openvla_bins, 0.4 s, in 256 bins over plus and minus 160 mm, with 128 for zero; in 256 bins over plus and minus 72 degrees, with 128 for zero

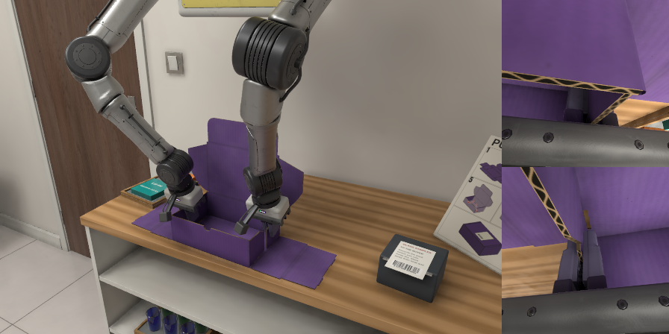R 54 159 996, 16 78 60, -87 -18 46, 2. L -169 139 1091, 15 80 59, -86 -19 47, 3. Base. Camera 581, -1 -92 -38

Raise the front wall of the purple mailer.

128 128 128 128 128 128 49 128 128 128 128 128 128 0 128 128 128
